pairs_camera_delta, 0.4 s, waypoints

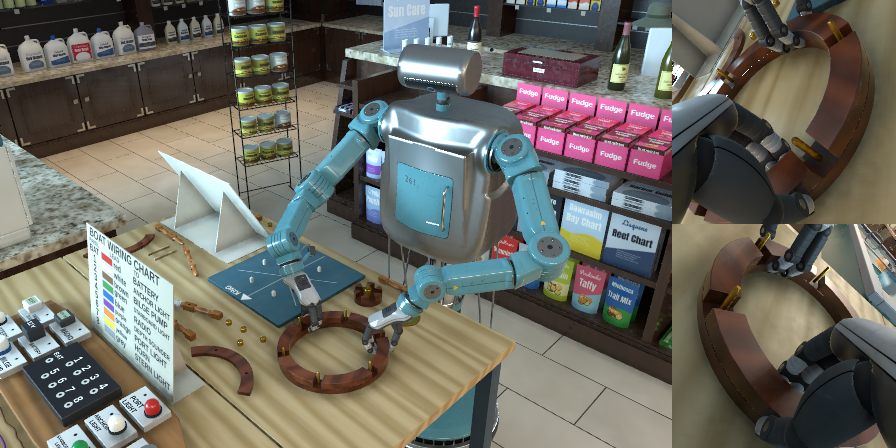R -69 260 1593, 2 88 47, 51 39 -77, 24, tips 15 30 124, 22 69 125, 5 70 125. L 118 306 1494, 3 88 47, 100 -3 0, 24, tips 15 -28 124, 21 -67 125, 5 -67 125. Base. Camera 991, -3 -88 -47

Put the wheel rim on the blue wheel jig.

R: position x=-4 y=-65 z=-22 rotation rx=-0.1 ry=+1.0 rz=+0.2 grip=-15 thumb thumb_x=+5 thumb_y=+36 thumb_z=-17 index index_x=-2 index_y=-26 index_z=-10 middle middle_x=+0 middle_y=-13 middle_z=-5 | L: position x=-7 y=-66 z=-24 rotation rx=-0.3 ry=+0.8 rz=+0.6 grip=-15 thumb thumb_x=+5 thumb_y=-38 thumb_z=-18 index index_x=-1 index_y=+26 index_z=-11 middle middle_x=+0 middle_y=+16 middle_z=-7 | base forward=+0 left=+0 turn_left=+0.0
